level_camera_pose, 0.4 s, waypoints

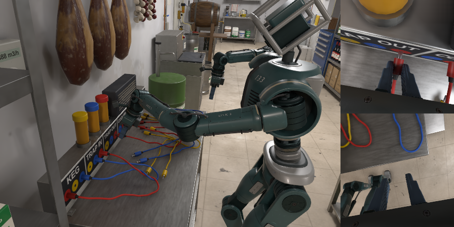R 242 507 1357, -14 99 2, 18 1 98, 32. L -197 581 1031, -41 91 8, 20 0 98, 16. Base. Camera 647, 1 42 91, 100 -3 0
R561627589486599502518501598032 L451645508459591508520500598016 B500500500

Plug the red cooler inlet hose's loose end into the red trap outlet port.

L449645508458591508520500598000
